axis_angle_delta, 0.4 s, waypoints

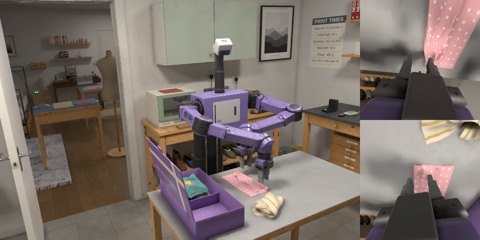R 485 -12 61, 0 0 -100, 28 -96 0, 40. L 309 9 64, 1 0 -100, -5 -100 0, 40. Base. Camera 1524 -966 786, -87 40 -27, 43 90 -5

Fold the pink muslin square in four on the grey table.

right position: 0.3 1.6 -2.0; rotation: 0.02 -0.02 -1.00 14.5; gripper: 3.6
left position: 0.1 -1.5 -2.1; rotation: 0.02 0.15 0.99 6.6; gripper: 3.6
base: 0.0 0.0 0.0
